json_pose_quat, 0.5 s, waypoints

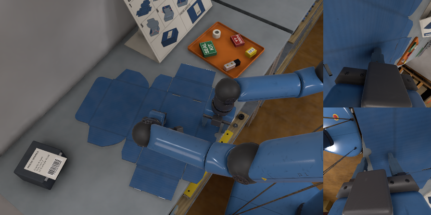R 394 -36 815, 8 0 -100, 100 4 8, 61. L 576 11 815, 5 -66 -75, 2 -75 66, 0. Base. Camera 323 530 1818, 23 -48 -85, -92 -38 -4
{"right": {"position": [0.394, -0.036, 0.815], "rotation": [0.028, 0.693, 0.720, 0.027], "gripper": 0.061}, "left": {"position": [0.576, 0.011, 0.815], "rotation": [0.354, 0.935, 0.016, 0.020], "gripper": 0.000}, "base": [0.000, 0.000, 0.000]}

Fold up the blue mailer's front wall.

{"right": {"position": [0.414, -0.035, 0.811], "rotation": [0.033, 0.693, 0.719, 0.031], "gripper": 0.060}, "left": {"position": [0.567, 0.012, 0.796], "rotation": [0.342, 0.939, 0.020, 0.008]}}
